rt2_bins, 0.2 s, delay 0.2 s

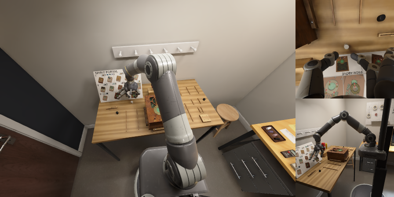R 653 236 99, 1 5 -100, 7 100 5, 36, tips 0 -31 176, 30 122 159, 0 28 178, -30 125 157. Base. Head -5 50. Camera 16 150 823, 63 -6 -77, -9 -100 0

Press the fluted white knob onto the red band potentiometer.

0 128 131 114 126 129 136 194 128 128 128 128 128 128 128 128 128 128 128 128 128 128 128 128 128
